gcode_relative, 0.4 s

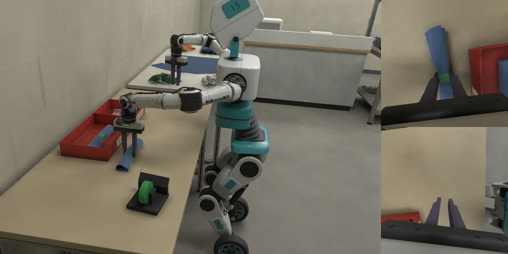R 413 -219 178, 0 0 -100, -97 25 0, 22. L 492 421 19, 0 0 -100, 100 0 0, 32. Base. Camera 41 1673 770, 13 -90 -42, -99 -16 5

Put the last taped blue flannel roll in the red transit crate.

T2 G91 G1 X0.2 Y0.0 Z18.3 A0.0 B0.0 C0.0 S26.5
